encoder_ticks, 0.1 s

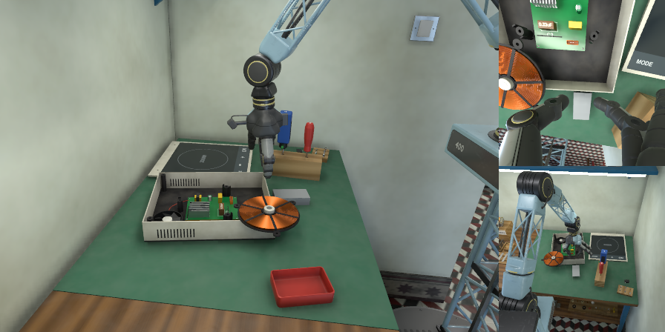R joints 11 39 -6 109 3 38 65, 640 -177 125, -9 -1 -100, 11 -99 0, 44, tips 0 -35 176, 30 124 157, 0 32 178, -30 124 157. Torso joints 561. Base. Camera 685 741 557, 0 -90 -43, -100 -2 4
2177,2487,1979,3286,2081,2476,2786,44,0,-35,176,30,124,157,0,32,178,-30,124,157,561,0,0,2048

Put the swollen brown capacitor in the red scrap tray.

2131,2526,1967,3180,2075,2578,2830,39,0,-33,176,30,125,157,0,29,178,-30,125,157,561,0,0,2048
